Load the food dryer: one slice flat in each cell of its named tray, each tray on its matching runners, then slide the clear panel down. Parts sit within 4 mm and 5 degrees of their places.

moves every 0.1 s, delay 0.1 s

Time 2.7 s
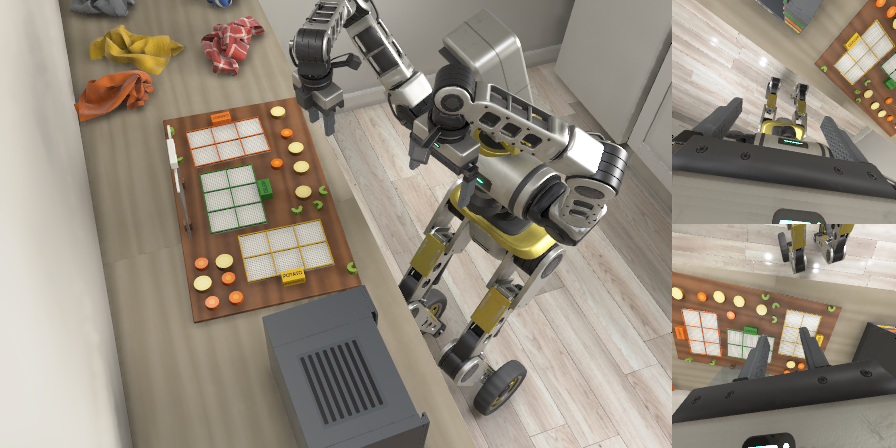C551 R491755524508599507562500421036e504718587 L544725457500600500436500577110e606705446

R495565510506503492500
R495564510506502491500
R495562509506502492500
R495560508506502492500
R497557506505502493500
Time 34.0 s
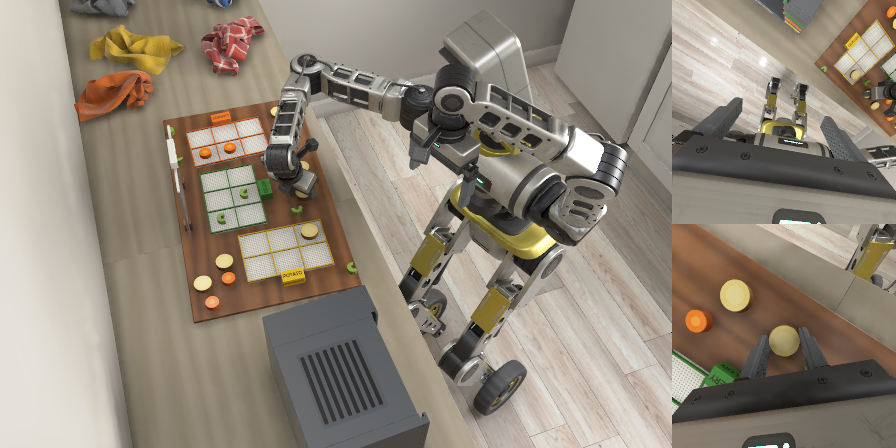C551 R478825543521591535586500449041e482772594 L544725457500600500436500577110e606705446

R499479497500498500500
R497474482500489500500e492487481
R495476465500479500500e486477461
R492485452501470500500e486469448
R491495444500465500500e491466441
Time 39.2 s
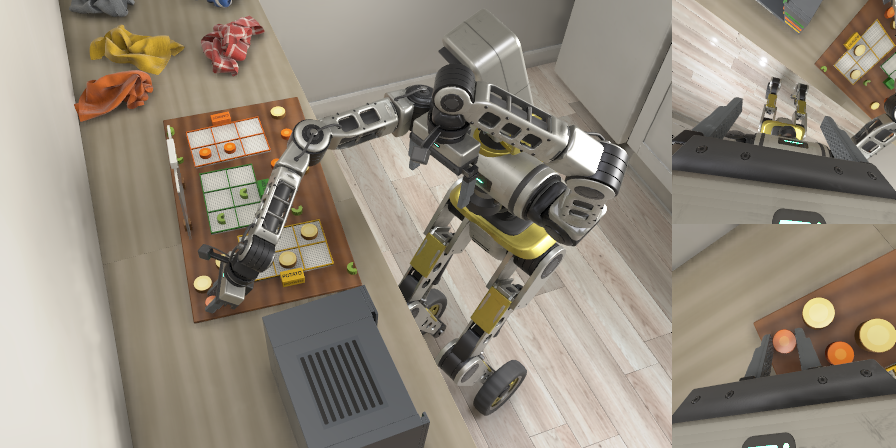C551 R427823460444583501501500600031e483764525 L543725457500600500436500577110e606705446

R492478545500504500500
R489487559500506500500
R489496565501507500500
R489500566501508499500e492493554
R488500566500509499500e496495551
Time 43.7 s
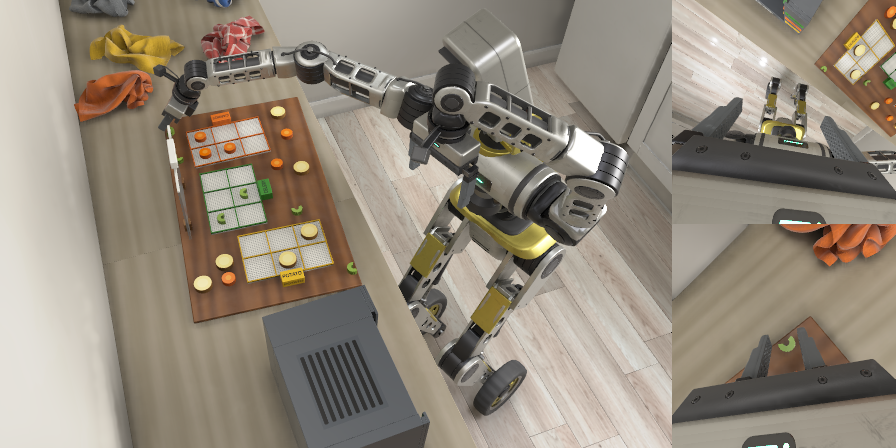C551 R382818600445583512522500598037e484767598 L544725457500600500436500577110e606705446

hold
R501511499
R501520499
R500518500
R500510500500500500496
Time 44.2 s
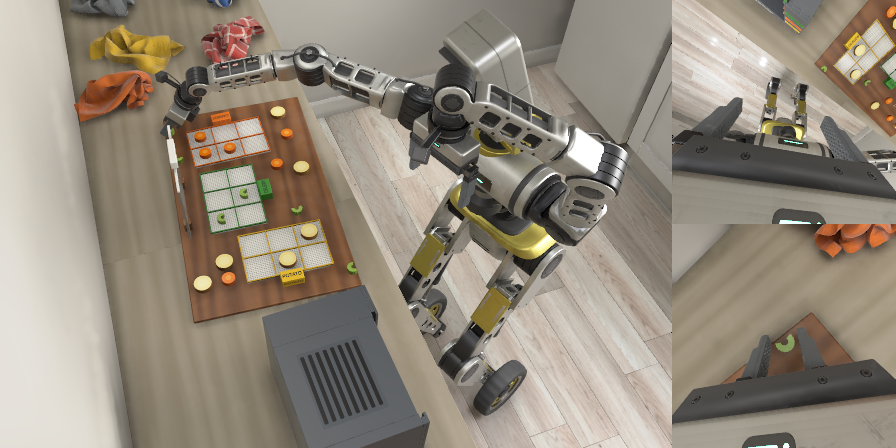C551 R382823600445583512522500598037e484768598 L544725457500600500436500577110e606705446

hold
hold
R500500500500500500496
hold
R500500500500500500496
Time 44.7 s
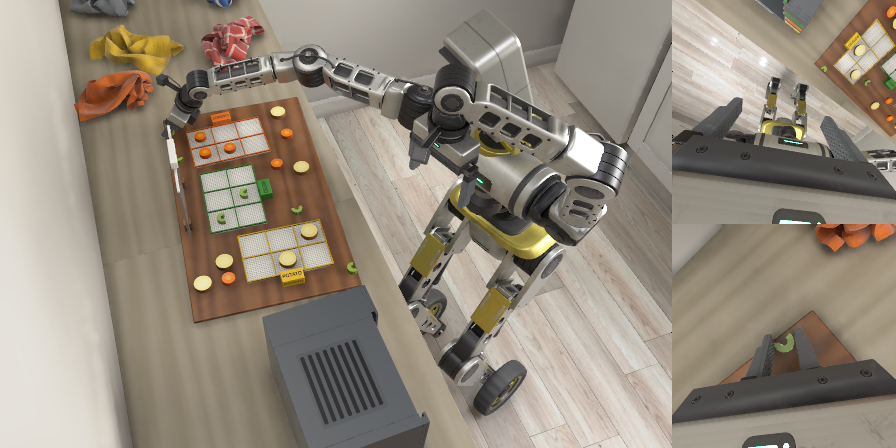C551 R382825600445583512522500598029e484769598 L544725457500600500436500577110e606705446

hold
R500500500500500500496
hold
R500500500500500500496
R500498500
R500489500
R502479498
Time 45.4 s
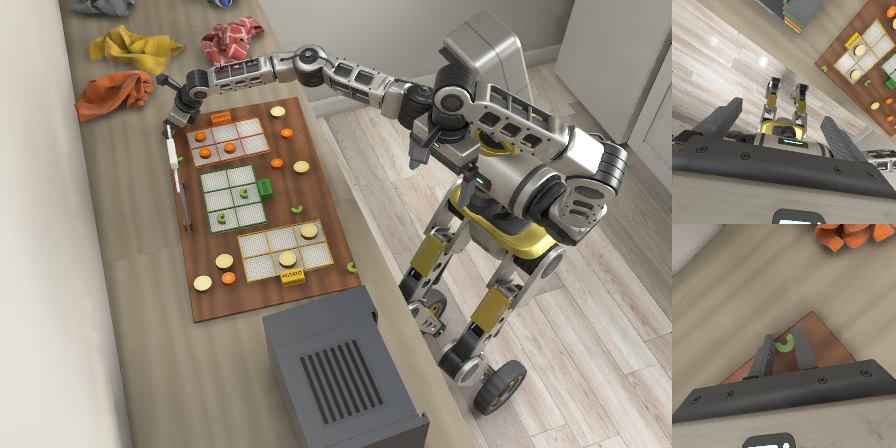C551 R382824600445583512522500598026e484769598 L544725457500600500436500577110e606705446

R514475489
R526477480
R536485472500501499500
R543495465500502499500
R547500462
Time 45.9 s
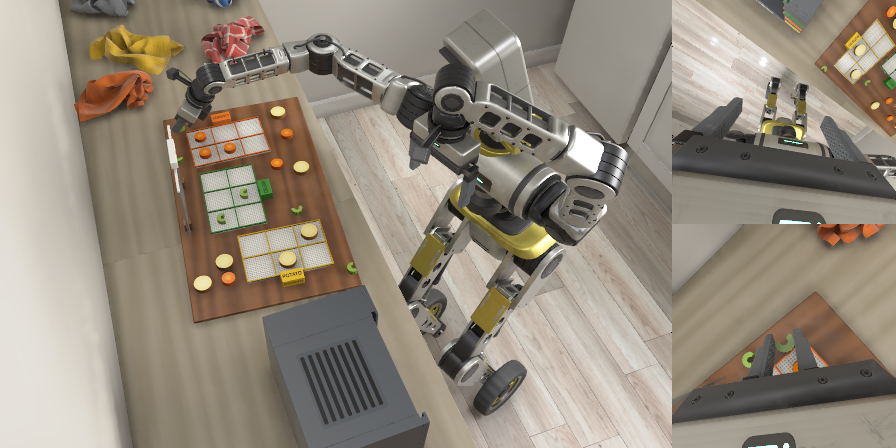C551 R395814590445583513523500597026e491768608 L544725457500600500436500577110e606705446

R548501462500502500500
R548501462
R548501462500502499500
R549501462
R548502463500501499500
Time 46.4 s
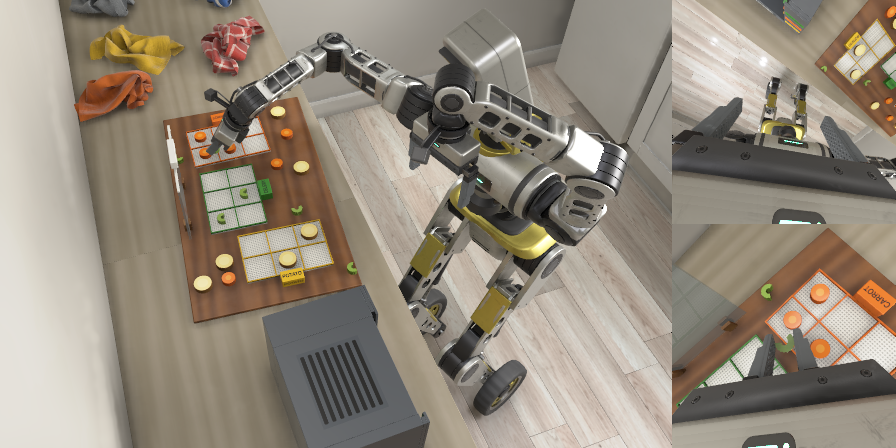C551 R421813569445582515526500597026e498772616 L544725457500600500436500577110e606705446

R537506471
R524510480
R513511490
R504508496
R501504499
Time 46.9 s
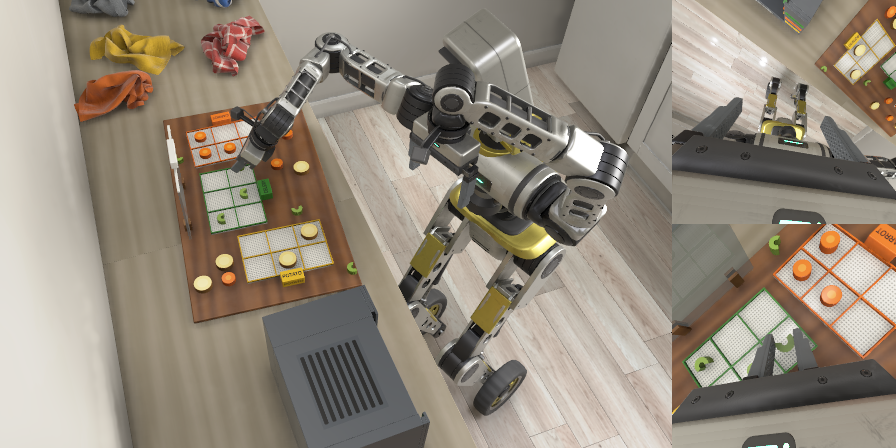C551 R435817558446582515527500596026e496772615 L544725457500600500436500577110e606705446

hold
hold
R500511500500501500500
R500520500
R500517500
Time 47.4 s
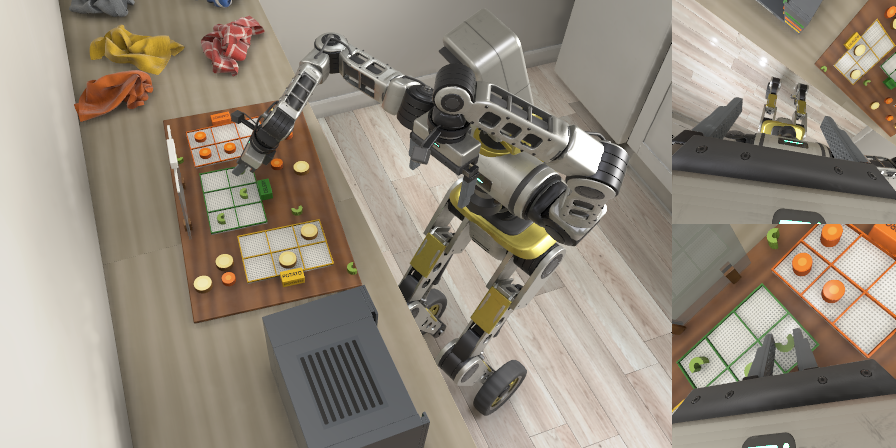C551 R435820558446583516528500596026e496772614 L544725457500600500436500577110e606705446

R500509500500500500510
R501503500500500500507
hold
R500500500
R500498500
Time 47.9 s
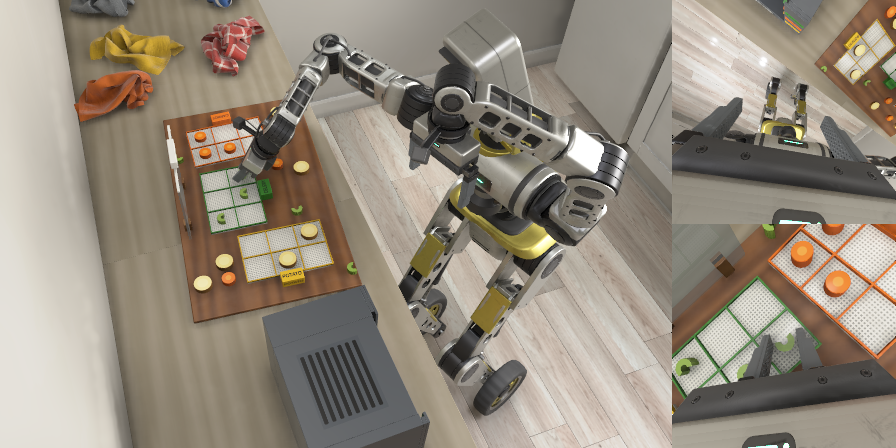C551 R435824558446583516528500596033e496772614 L544725457500600500436500577110e606705446

R500490500
R503481500499499498500
R518478502498496491500
R535480505496493484517
R550490507495490478500
